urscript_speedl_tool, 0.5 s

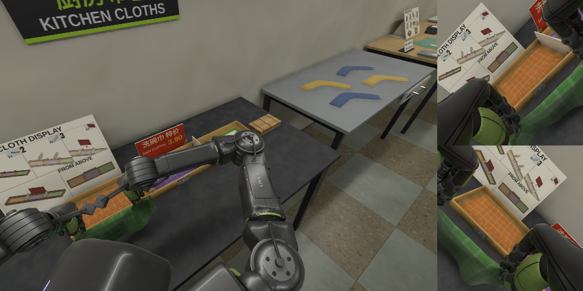R -278 577 392, 0 100 -1, -75 1 66, 1, tips 15 29 124, 20 43 123, 5 46 125, -13 47 122, -28 49 109. L -407 579 296, 0 100 0, 44 0 -90, 0, tips 15 -33 124, 20 -45 124, 4 -44 124, -13 -47 122, -28 -49 109. Base. Camera 764, -1 66 75, 100 2 0

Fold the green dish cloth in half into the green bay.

speedl(in_tool([-0.002, 0.013, -0.012, 0.00, 0.00, 0.00]), a=5) # right
rq_move(255) # right
set_thumb([0.000, 0.000, 0.000]) # right
set_index([0.000, 0.000, 0.000]) # right
set_middle([0.000, 0.000, 0.000]) # right
set_ring([0.000, 0.000, 0.000]) # right
set_little([0.000, 0.000, 0.000]) # right
speedl(in_tool([-0.003, -0.014, -0.012, 0.00, 0.00, 0.01]), a=5) # left
rq_move(255) # left
set_thumb([0.000, 0.000, 0.000]) # left
set_index([0.000, 0.000, 0.000]) # left
set_middle([0.000, 0.000, 0.000]) # left
set_ring([0.000, 0.000, 0.000]) # left
set_little([0.000, 0.000, 0.000]) # left
set_base([0.000, 0.000, 0.000])
